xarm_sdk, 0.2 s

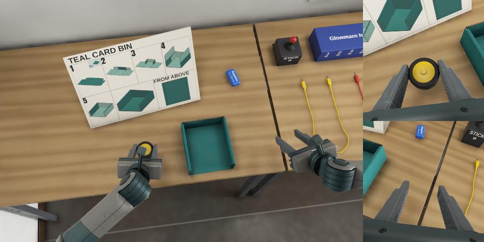R 620 -171 950, 67 14 -73, 20 -98 0, 56. L 671 291 904, 64 -12 -76, -19 -98 0, 56. Base. Camera 308 228 2096, 35 -6 -94, -16 -99 0
right.set_servo_cartesian([620.4, -171.3, 950.0, 179.9, -43.1, 11.8])
right.set_gripper_position(372)
left.set_servo_cartesian([670.5, 291.2, 903.6, -180.0, -40.8, -11.0])
left.set_gripper_position(374)
base.move(0.0, 0.0, 0.0)

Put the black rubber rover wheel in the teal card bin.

right.set_servo_cartesian([620.3, -171.4, 950.3, 180.0, -43.1, 11.8])
left.set_servo_cartesian([676.9, 230.5, 920.5, -180.0, -40.8, -8.0])
left.set_gripper_position(309)
